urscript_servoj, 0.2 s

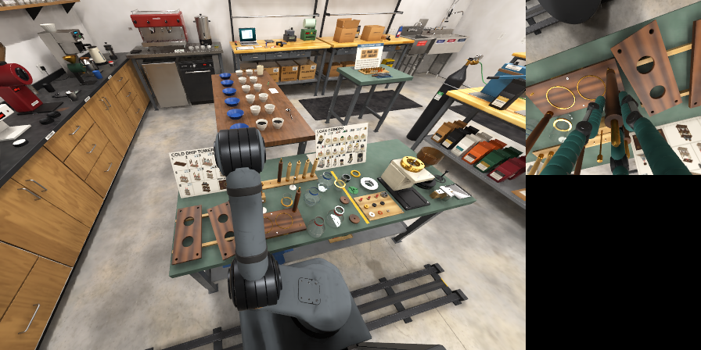R joints -68 73 29 139 -65 0 36, 429 122 213, 20 -1 -98, -41 91 -9, 29. Torso joints 873. Base. Camera 18 150 947, 66 -16 -73, -23 -97 0
servoj([-1.1873, 1.2680, 0.5083, 2.4332, -1.1376, -0.0046, 0.6320])
rq_move(198)
set_torso([0.873])
set_base([0.000, 0.000, 0.0000])

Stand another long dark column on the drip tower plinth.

servoj([-1.1868, 1.2650, 0.5076, 2.4329, -1.1368, -0.0027, 0.6321])
rq_move(225)
set_base([0.000, 0.000, 0.0001])
